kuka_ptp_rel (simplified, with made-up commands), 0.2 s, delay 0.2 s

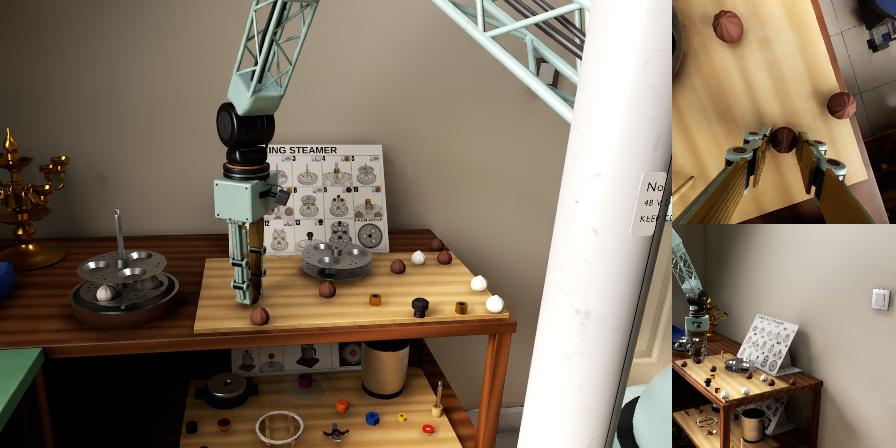R joints -28 54 92 0 34 -33, 783 395 46, 0 0 -100, -88 48 0, 36. Torso joints 155. Camera -272 401 546, 93 -16 -32, -16 -99 3

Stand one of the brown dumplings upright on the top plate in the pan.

PTP_REL {A1 0.00, A2 -0.95, A3 -0.04, A4 0.00, A5 1.00, A6 -0.01}
GRIP(30.6)
